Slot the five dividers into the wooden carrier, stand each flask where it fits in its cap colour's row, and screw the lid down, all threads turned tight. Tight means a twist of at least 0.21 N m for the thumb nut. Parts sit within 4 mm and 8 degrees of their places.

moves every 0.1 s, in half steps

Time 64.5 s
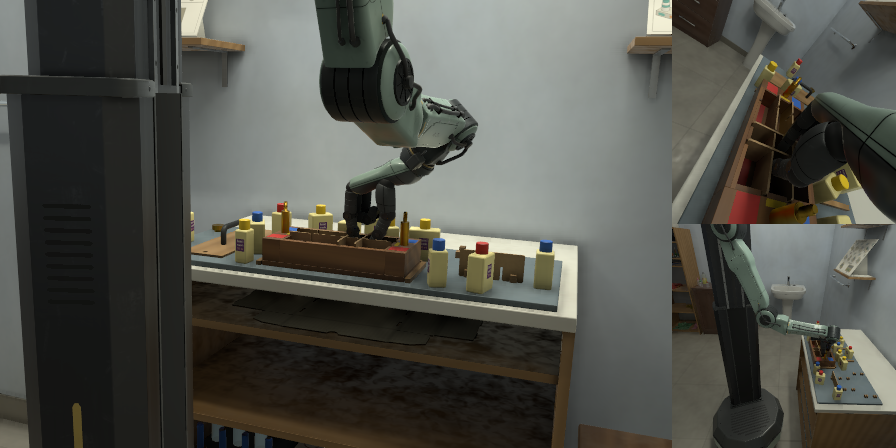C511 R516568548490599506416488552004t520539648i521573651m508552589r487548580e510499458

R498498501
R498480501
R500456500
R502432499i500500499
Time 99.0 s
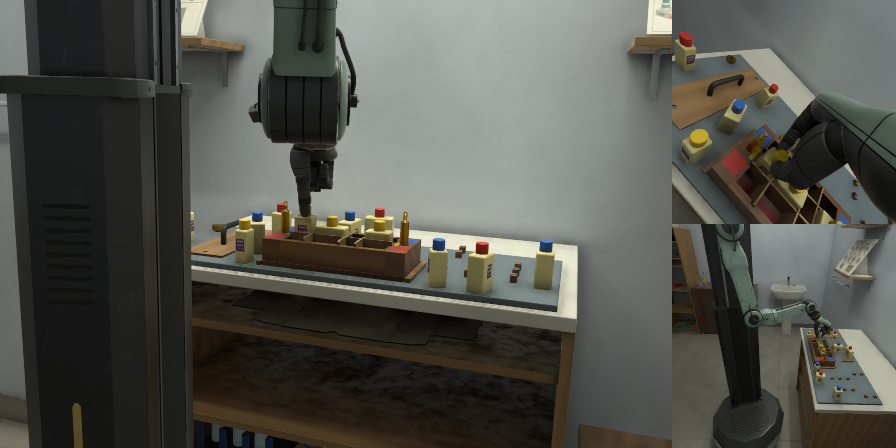C511 R488556558500600500506500600007t519537648i521571650m508554577r486551568e492505442

R502526499
R500520500
hold
hold
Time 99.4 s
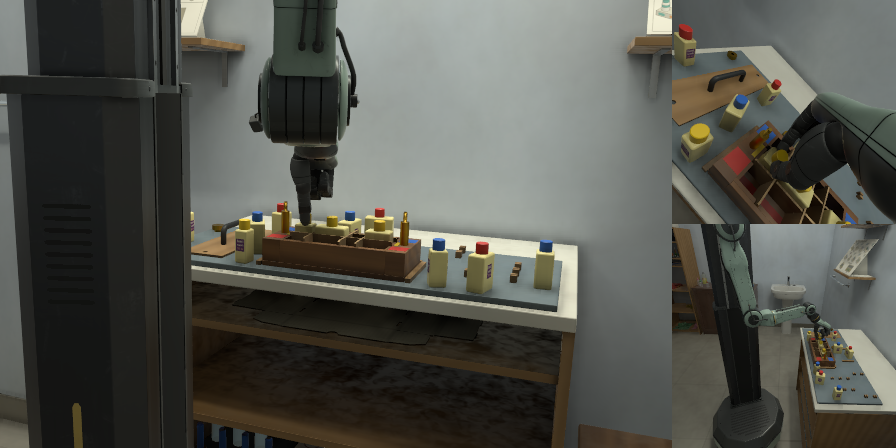C511 R488559559500600501506499600007t519536648i521571650m508554577r486551568e492505442

hold
R500504500t502508498i501493498m500500499r500501500
Rt501503499i501498499m500500499
Rt500499500i500501500m500500501r500499500
Rm500500501r500499500
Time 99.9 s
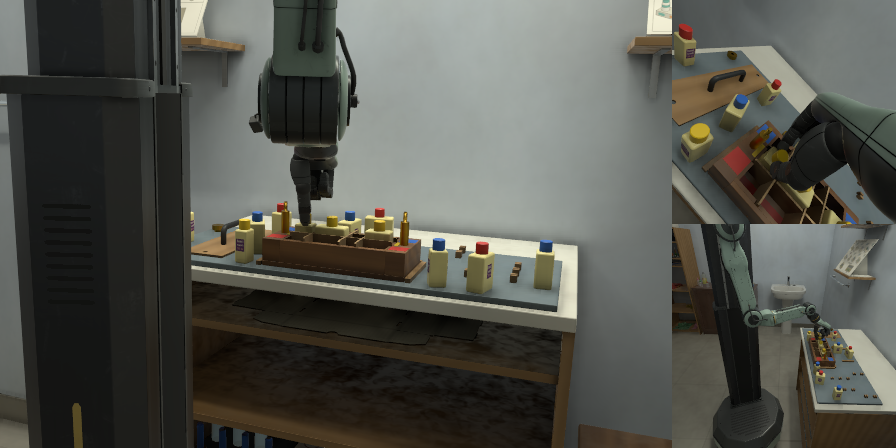C511 R488559559500600501506499600009t519535648i522572650m508554576r486551568e492505442

Rt500499500i499501500
Rt500499500
Rt500497500i499503500
Rt500493500i499509500m500500502r500499503
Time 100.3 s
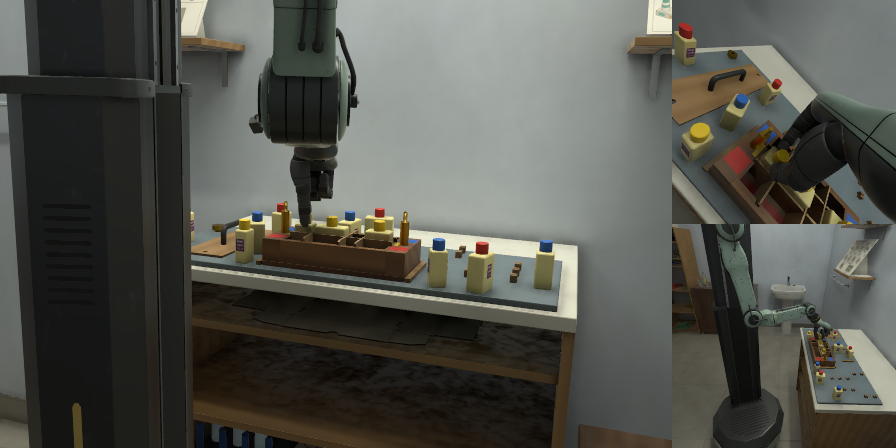C511 R488560559500600501506499600012t519533648i521574650m508554577r486550568e492505442

Ri498512499m500501505r500499506
Rt500497500i499507499m500499508r500498508
Ri500502500m500499504r500499507
Rt500502500m500497506r500500506
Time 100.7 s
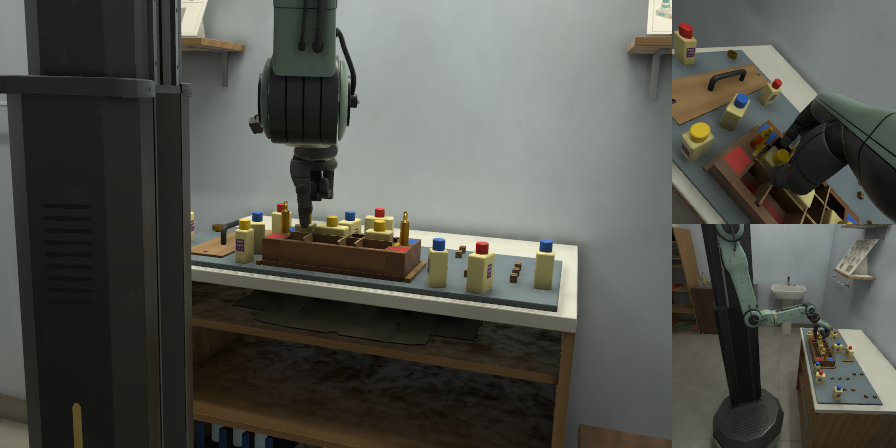C511 R488560559500600501506499600020t519528648i520583650m508553584r486548576e492505442

Rm499499505r500500504
hold
hold
Rm500501502
R500496500
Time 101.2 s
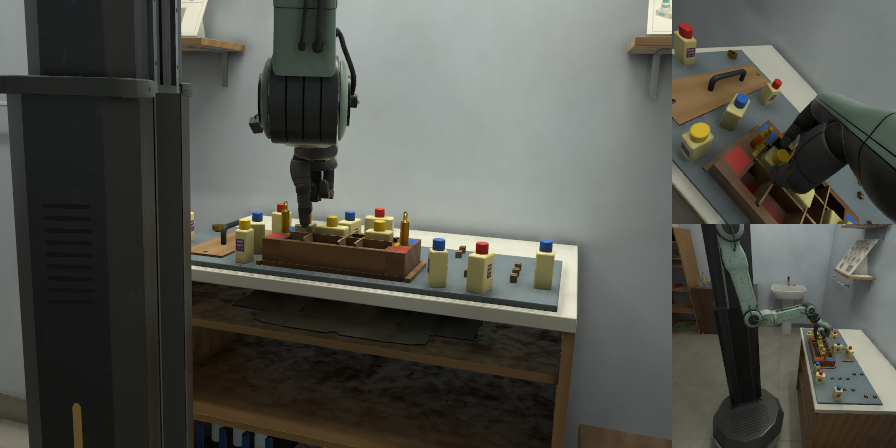C511 R488560559500600501506499600018t519530648i520583650m508552589r486548579e492505442

R499476498
R493452498500502500500
R471440493500506500500
R445440488500510500500
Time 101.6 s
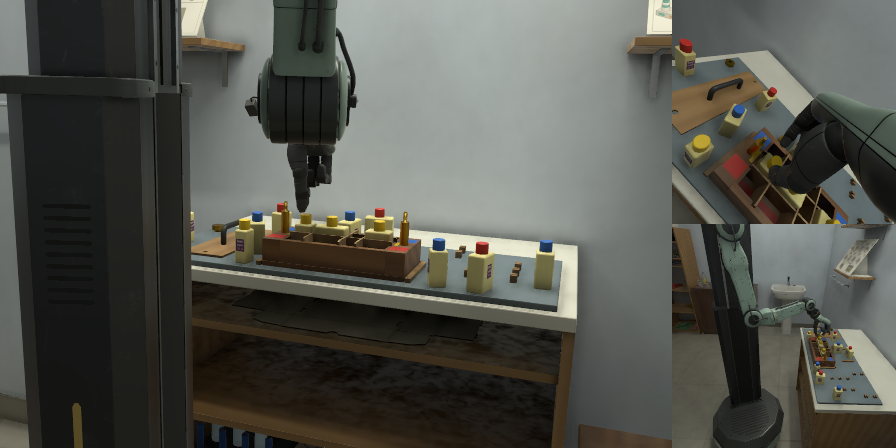C511 R485551558500600501508499600018t519530648i520583650m508552590r486548579e491505441

R416462481498516501500
R399492477498520499500
R405516478498516499500
R427530482498512501500
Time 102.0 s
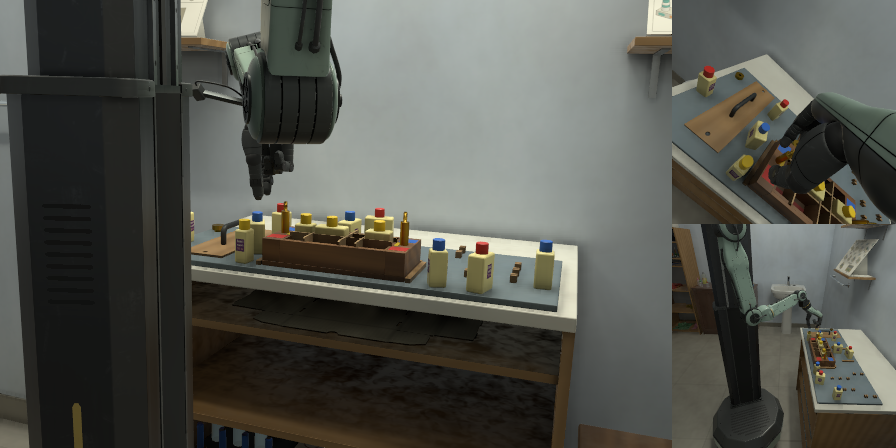C511 R466547553501600500521500598018t519530648i520583650m508552590r486548579e487505441

R458536490499508502500
R482534496501504502500
R496520499
hold
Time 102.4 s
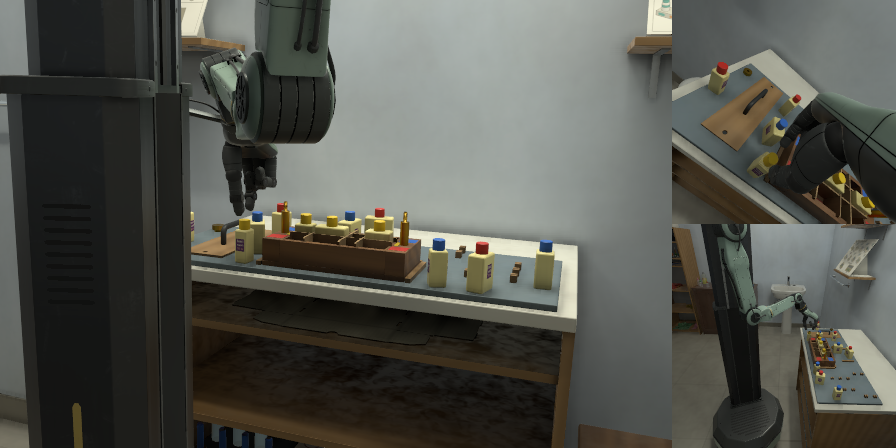C511 R460554552500600500525500597018t519530648i520583650m508552590r486548579e486505441

hold
R499504502500494500500
R499512504500490500500
R500522506500492500500
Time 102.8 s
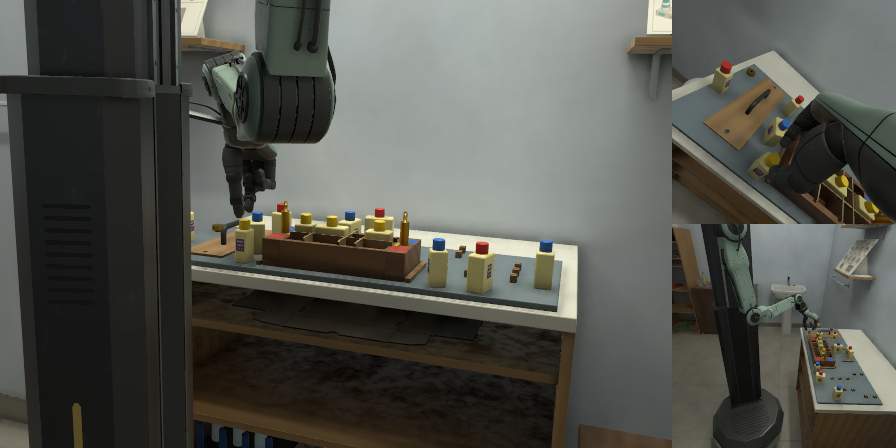C511 R460555552500600500521500598018t519530648i520583650m508552590r486548579e487505441

R499530504500494500500
R499528502
R500520500
R499510498
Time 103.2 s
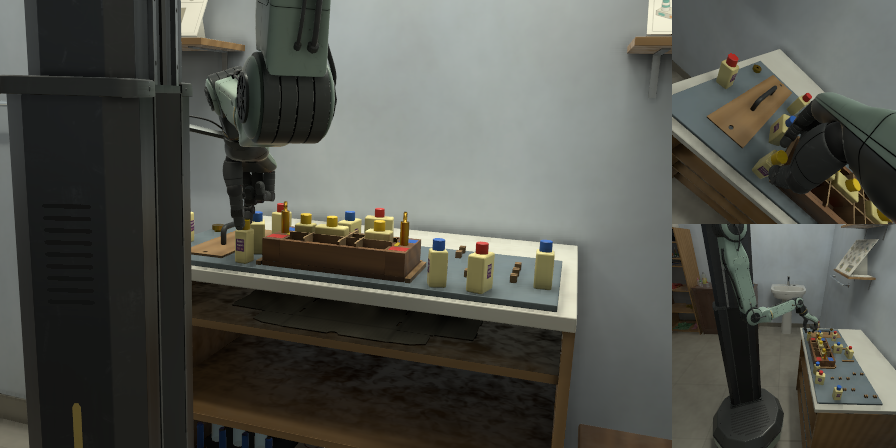C511 R459561553500600500518500598018t519530648i520583650m508552590r486548579e487505441

hold
R500500500
hold
Ri500498500
Rt500504500i500495500
hold
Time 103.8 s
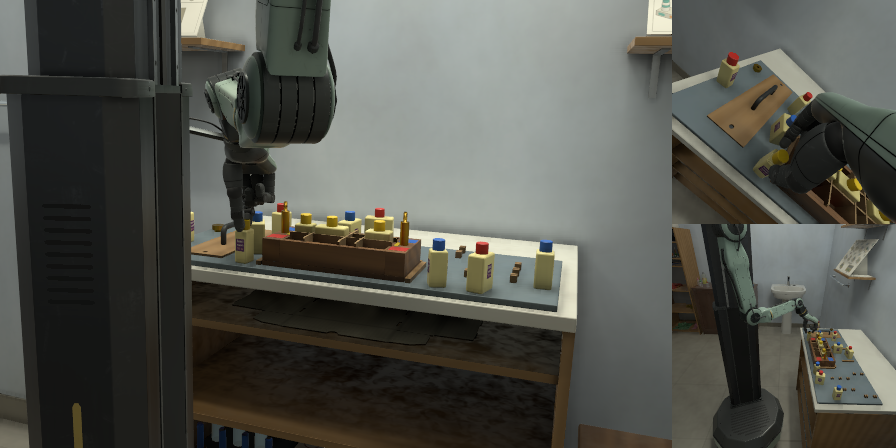C511 R459561553500600500519500598015t519532648i520580650m508552590r486548579e487505441

Ri500495500
Rt500503500i500495500
Rt500503500i500495500
Rt500503500i500495500
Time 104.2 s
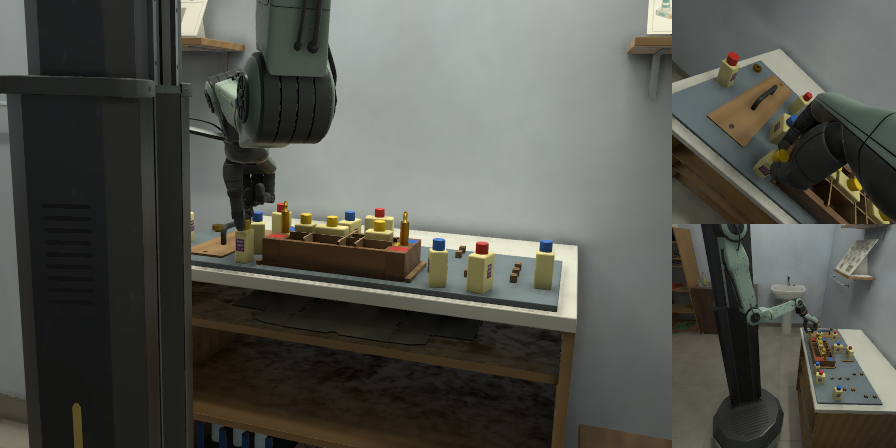C511 R459561553500600500519500598009t519535648i521574650m508552590r486548579e487505441

Rt500503500i501495500
Rt500501500i500499500
Rt501503499i501496498m500500499
Rt501508498i501492497m500500496r500501497
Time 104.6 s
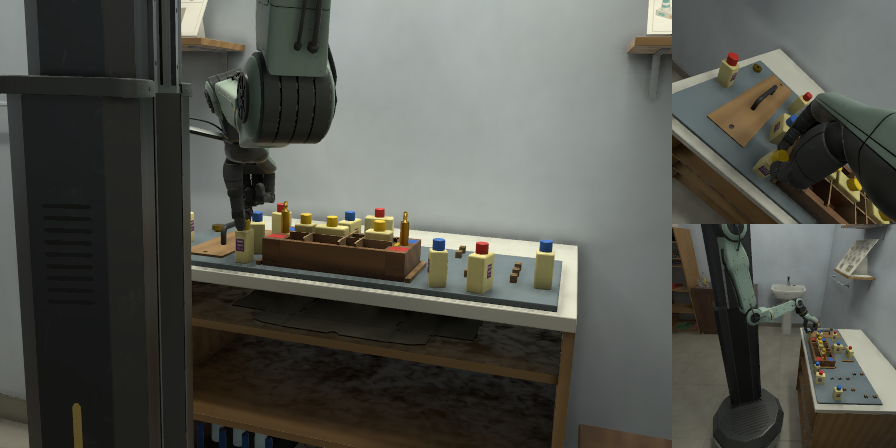C511 R459561553500600500519500598007t519536648i521572650m508553589r486548579e487505441

Rt501511497i502488496r500500496
R500496500i502490497m500500496
R500474500m500500496r500500497
R504450499i501490497m500500496r500500497
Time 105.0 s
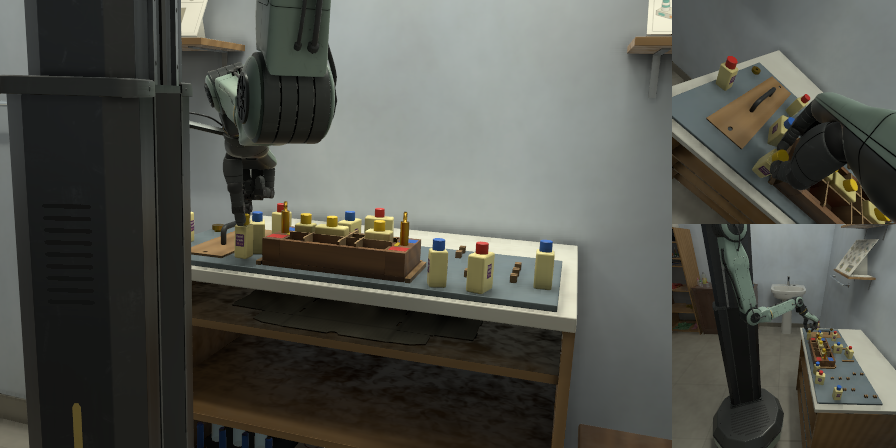C511 R459557553500600500519500598006t519537648i522571650m508553584r486549575e487505441

R522434498m500500496r500500497
R547426498m500500496r500501497
R575428495r500501497
R599436492m500500497r500501497
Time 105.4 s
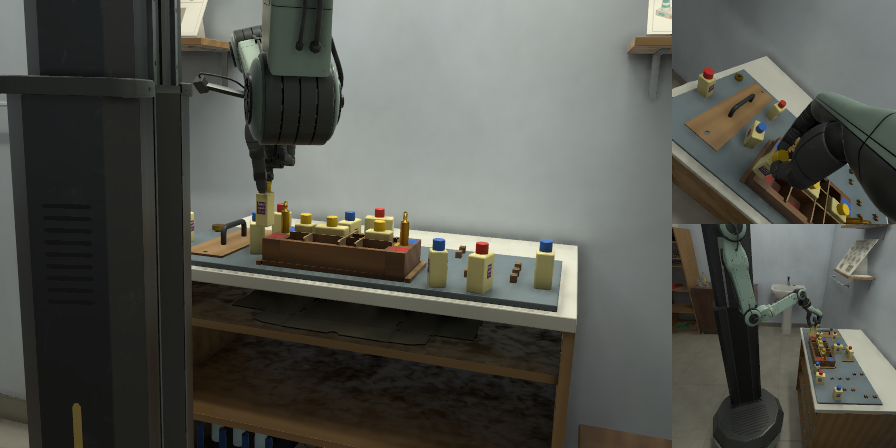C511 R472542552500600501518499598006t519537648i521571650m508553580r486549571e489505440

R612448493498498499500m500500497r500501497
R616458494
R618474494m500501498r500501498
R614490493499500498500
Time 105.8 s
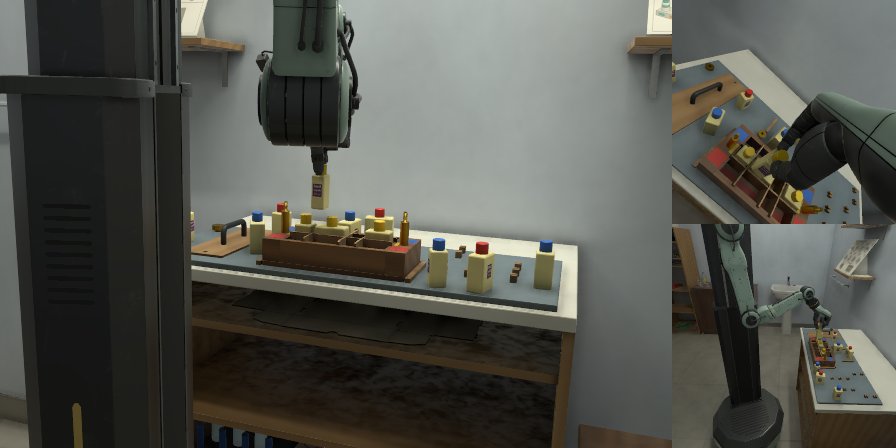C511 R498534550500600500517500598006t519537648i521571650m508554577r486551568e492505439

R595510493
R573526495
R543536497
R516534500
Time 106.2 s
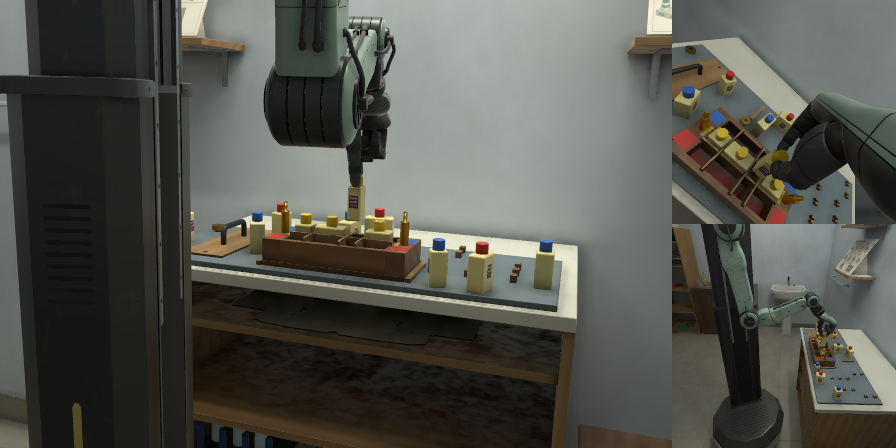C511 R512540550500600499517501599007t519537648i521571650m508554576r486551567e495505438

R504520499
hold
R500500500
R500500500
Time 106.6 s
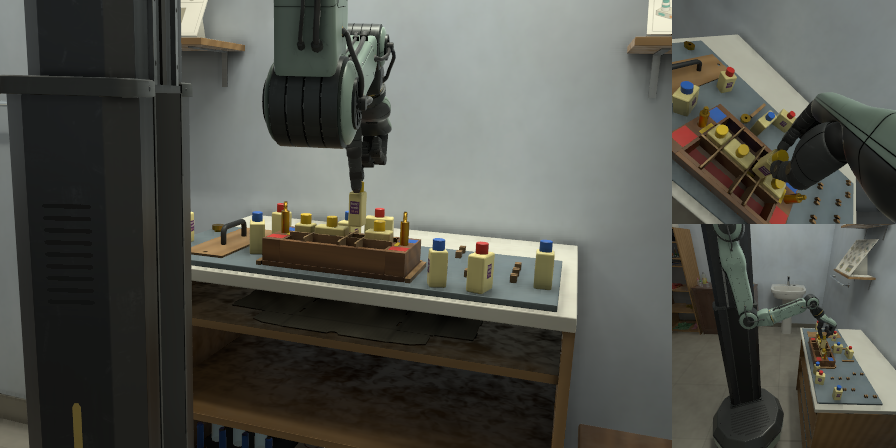C511 R512542550501600500517500598007t519537648i521571650m508554576r486551567e495505437

R500502500502498499500
R500510500500496500500
R500520500500496500500
R501528502500498500500
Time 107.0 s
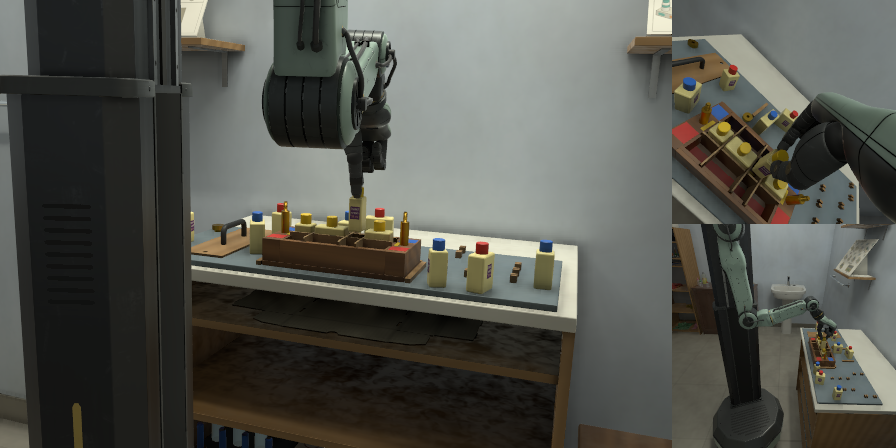C511 R512545550501600500515500599007t519537648i521571650m508554576r486551567e495506437

R500534500
R500538500
R500540500
R500538500
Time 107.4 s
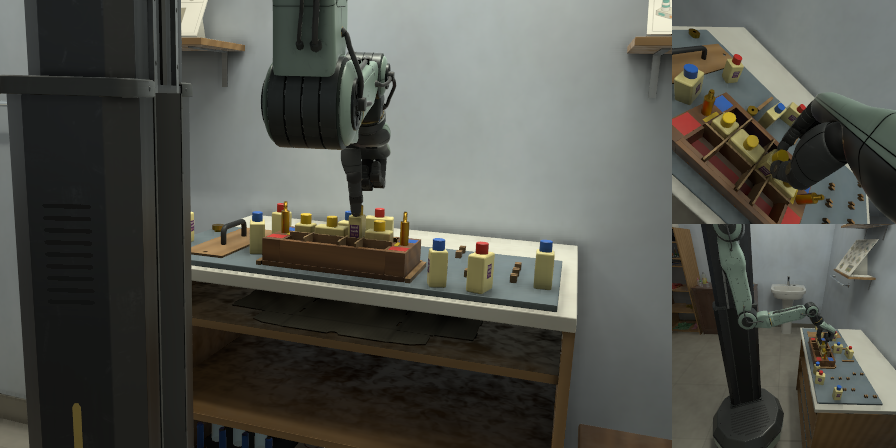C511 R512554550501600499515500599007t519537648i521571650m508554576r486551567e494506436

R499534498
R499526498
R500518500
R500510500
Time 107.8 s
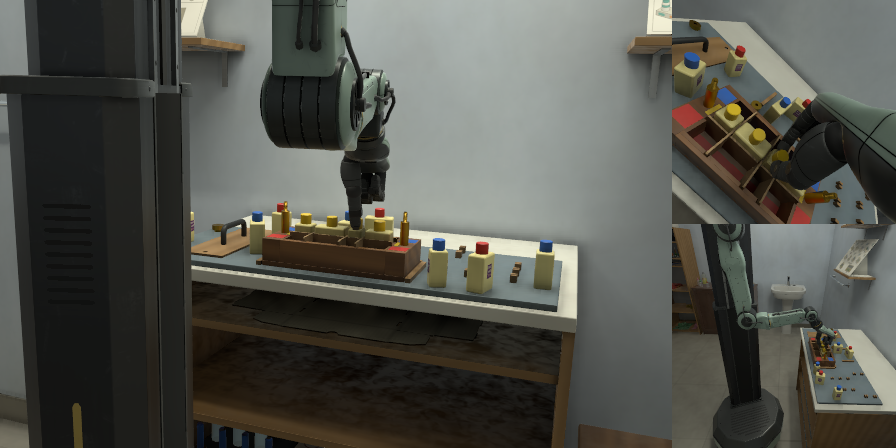C511 R512559550501600500515500599007t519537648i521571650m508554576r486551567e494506435

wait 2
Rt501505499i501495499
Rt500499500i500499500
Ri500501500
Rt500499500
Ri500501500
Rt500499500i500501500
Rt500495500i499505500m500500501r500500501
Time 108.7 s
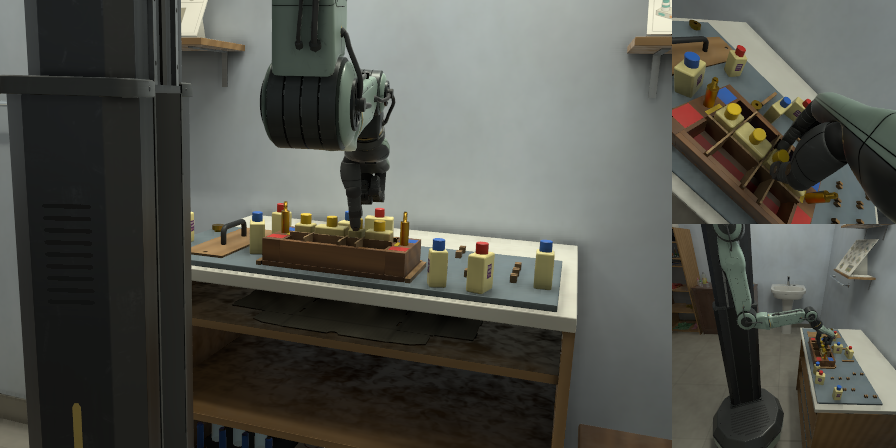C511 R512559550501600500515500599009t519535648i521573650m508554576r486551567e494506435

Rt500493500i498510499m500501504r500498506
Ri499508500m500499508r500499506
R500500500t500498500m500499505r500499507
Rt501501500m500499507r500499506
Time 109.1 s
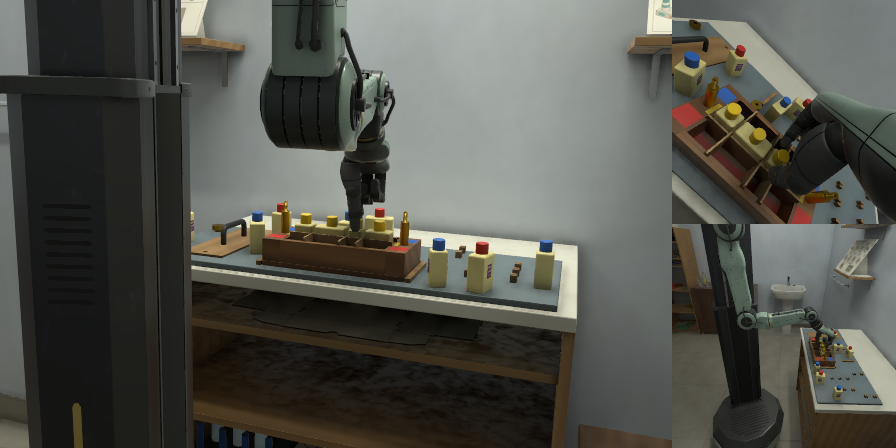C511 R512559550501600500515500599020t519529648i520583650m508553583r486549574e494506435

Rm500499506r500499505
Rm500499505r500499504
Rm500500503r500500502
R500486500
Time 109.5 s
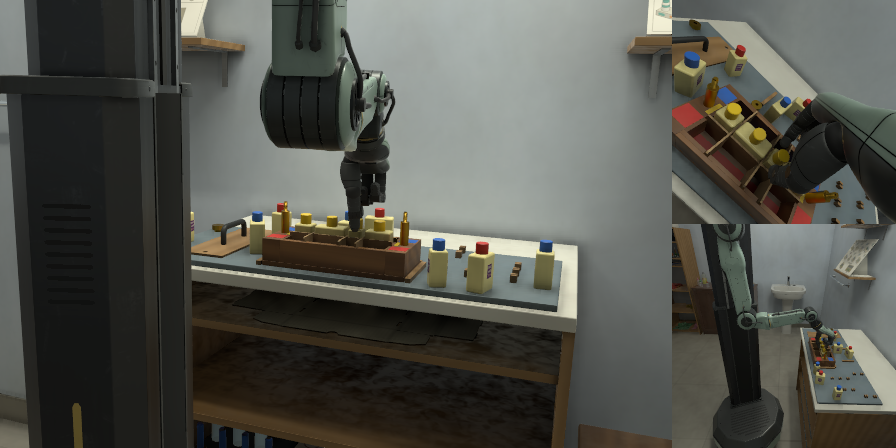C511 R512559550501600500515500599018t520530648i520583650m508552588r486548579e494506435

R500464500
R514450490500502500500
R537448469500508500500
R561460449500516500500
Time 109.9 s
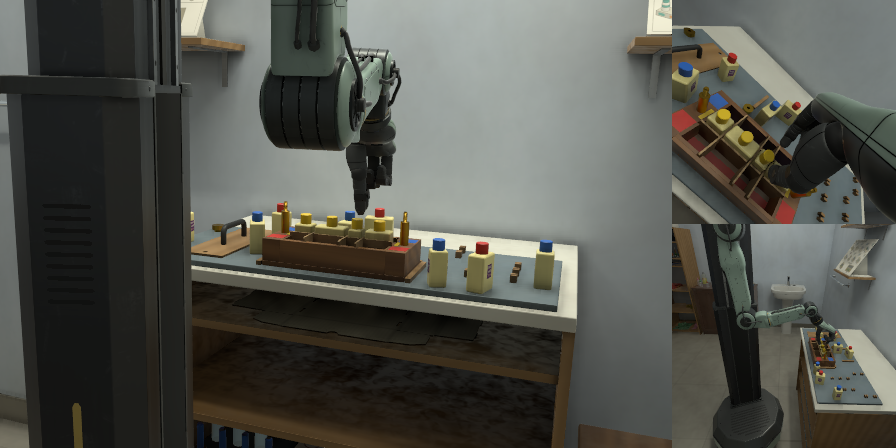C511 R516550547501600500518500598018t520530648i520583650m508552589r486548580e494506433

R579478432498522501500
R590492425498524501500
R592502424500524500500
R583512430500522500500
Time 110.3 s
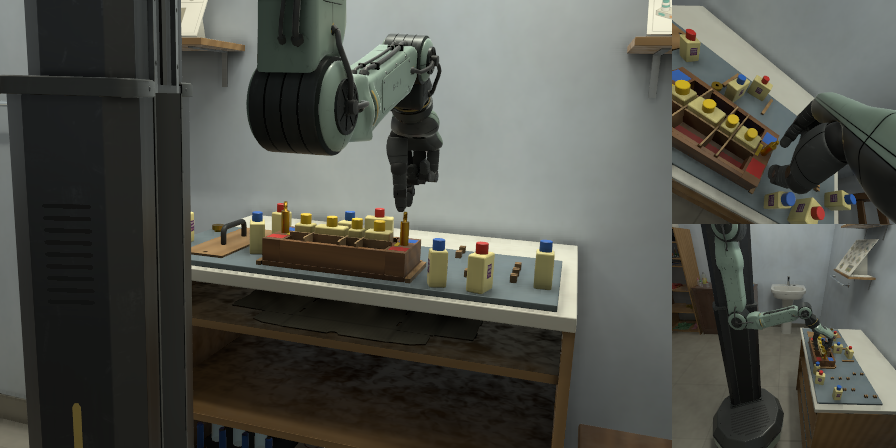C511 R535547531500600501534499594018t520530648i520583650m508552589r486548580e492506424

R568520443498520499500
R549526460498514499500
R527532478499508498500
R512526491
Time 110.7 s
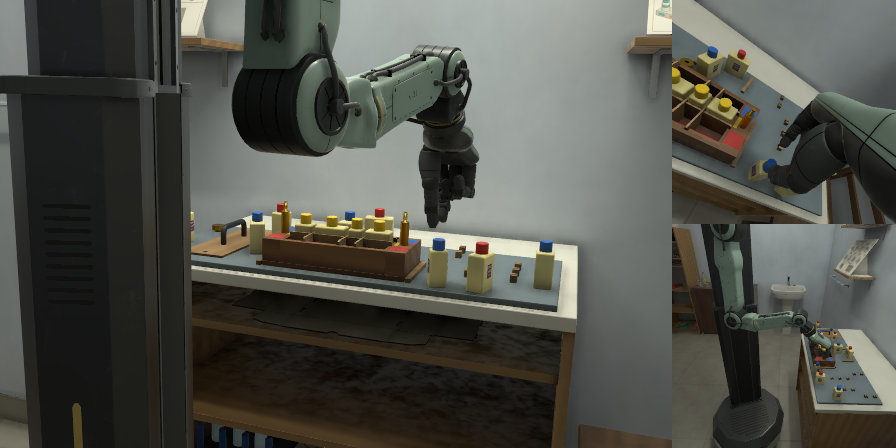C511 R546552522499600501544500590018t520530648i520583650m508552589r486548580e490506421

R503512497
hold
hold
R500520500500504500500
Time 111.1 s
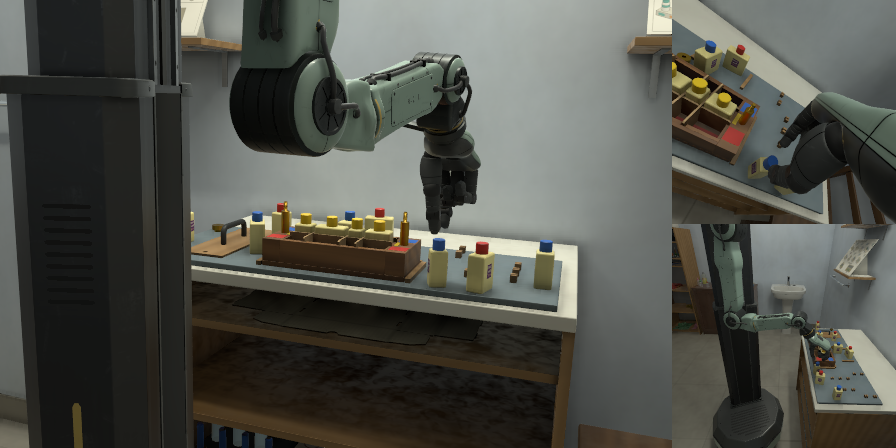C511 R546554521500600500544500590018t520530648i520583650m508552589r486548580e489506420

R500536500500508500500
R500536500500506500500
R498526501500504500500
R498514499
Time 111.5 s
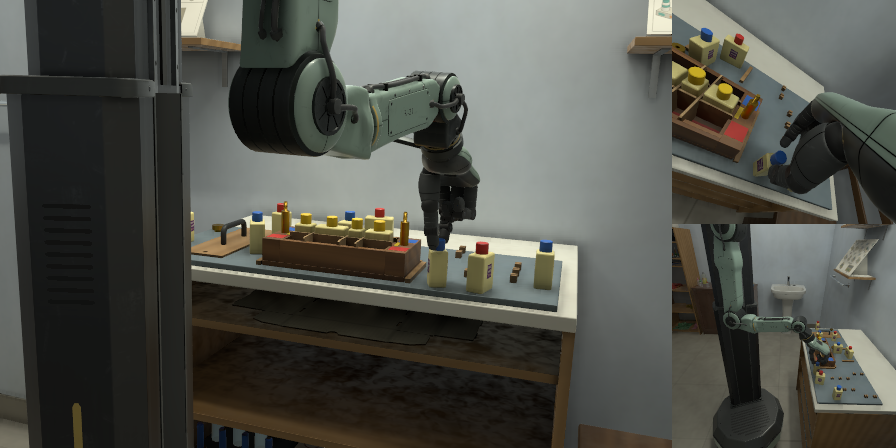C511 R546561521500600500548500587018t520530648i520583650m508552589r486548580e489506420

R499504498
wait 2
Ri500498500
Rt499504500i500495500
Ri500495500
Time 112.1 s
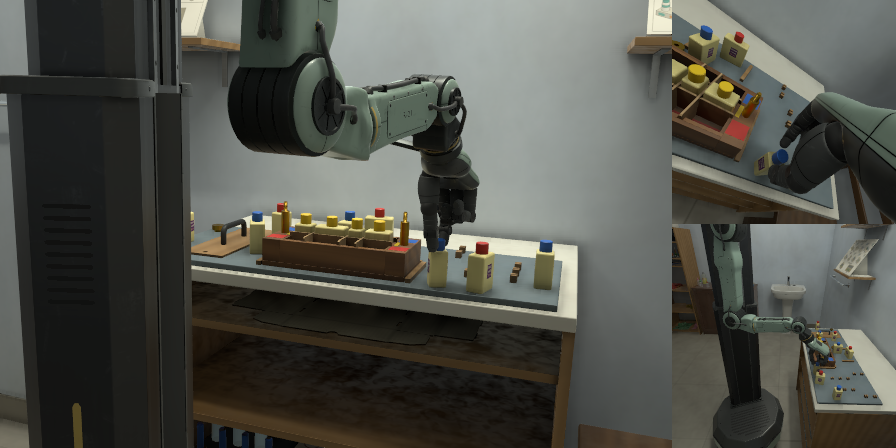C511 R546561521500600500549500587017t520531648i520581650m508552589r486548580e489506420

Rt500503500i501495500
Rt500503500i500495500
Rt500503500i500495500
Ri500495500
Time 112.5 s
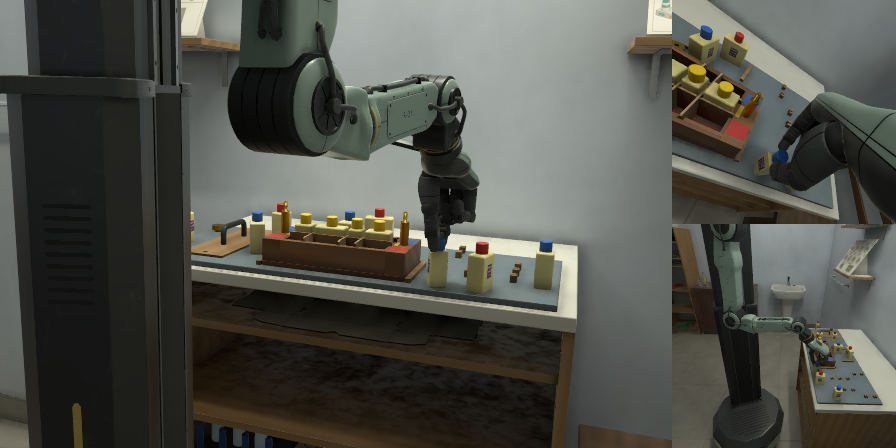C511 R546561521500600500549500587009t519535648i521575650m508552589r486548580e489506420

Rt500503500i501494500
Rt501500500i500498499
Rt501504499i501495498m500500499r500500499
Rt501508498i501492497m500500496r500500496
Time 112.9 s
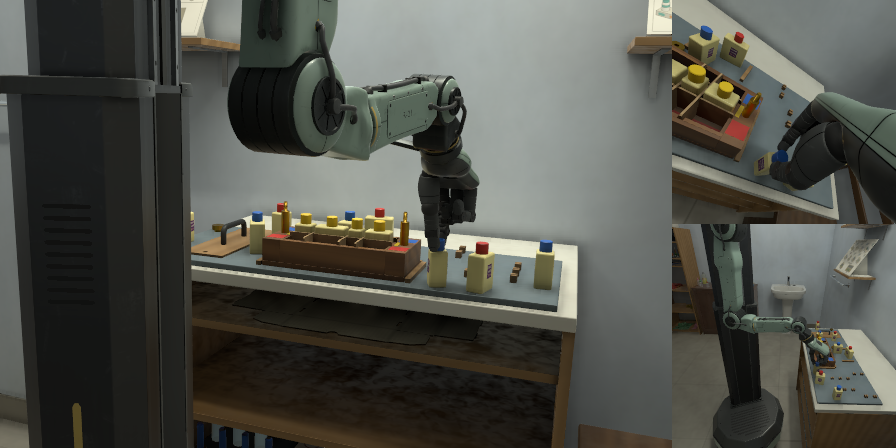C511 R546561521500600500549500587008t520535649i521572650m508553589r486548580e489506420

Rt501511497i502491497
R500496500m500500496r500500496
R500478500i502491497m500500496r500500497
R500454500i501490497m500500496r500500497
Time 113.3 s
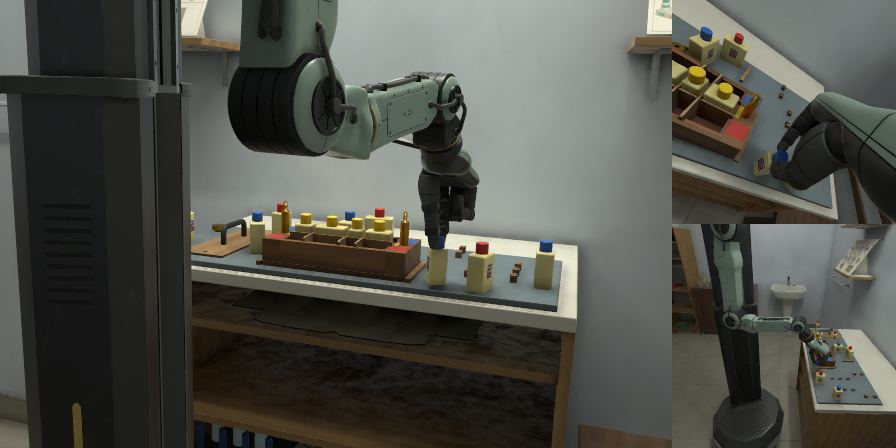C511 R546559521500600500549500587006t520537648i522571650m508553584r486548575e489506420

R500432500m500500496r500501497
R499418502t501510498m500500496r500501497
R489410513498490501500r500501497
R479412528498476501500m500500497r500501497
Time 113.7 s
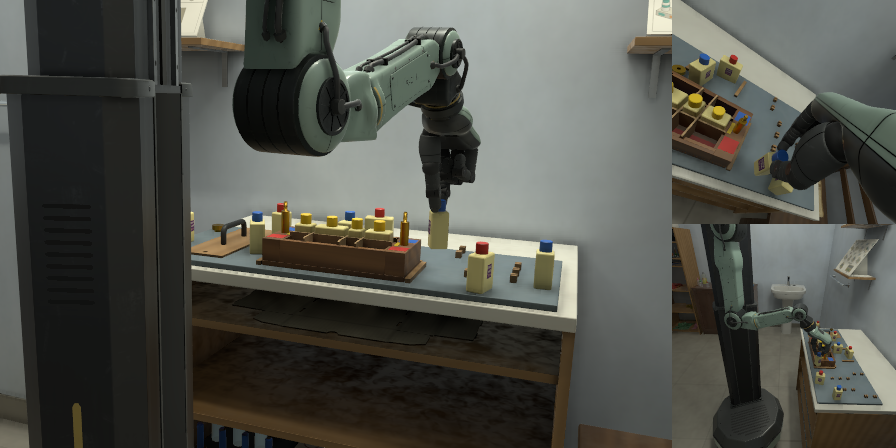C511 R545542522500600500546500589006t520537648i521571650m508553579r486549571e491506422

R468434542500462500500m500501497r500501497
R460460552500450500500
R455478555498446501500m500501498r500502498
R453488556499448502500
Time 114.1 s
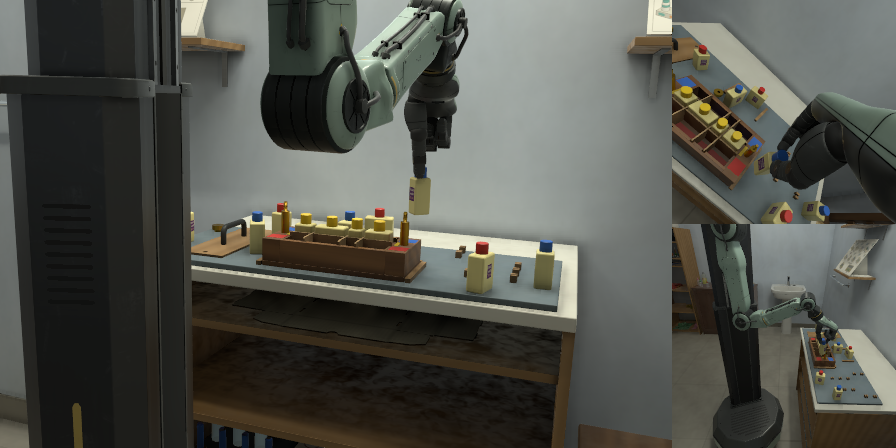C511 R536532532501600500514500599007t520537648i521571650m508554576r486551568e497506432

R455494555501448502500
R455498555501446502500
R455502555501446502500
R455506555501448502500
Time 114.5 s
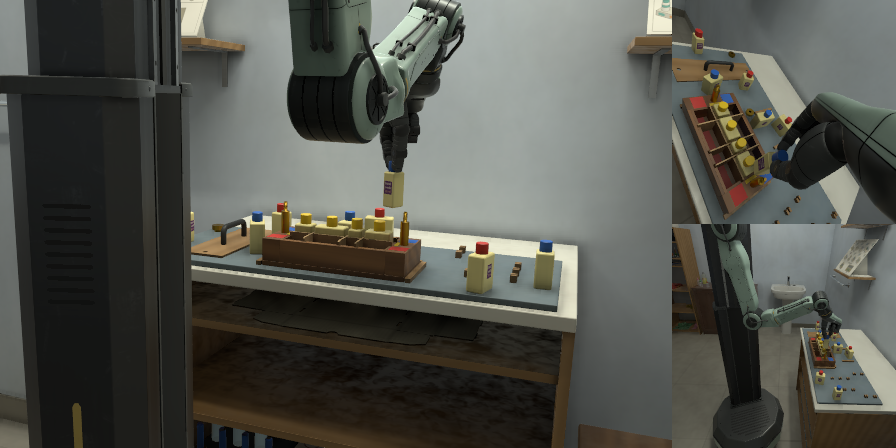C511 R526531545501600500473501596007t520537648i521571650m508554576r486552567e502504445

R454512553501448502500
R458518552502450501500
R464526545502458501500
R471532532501468502500
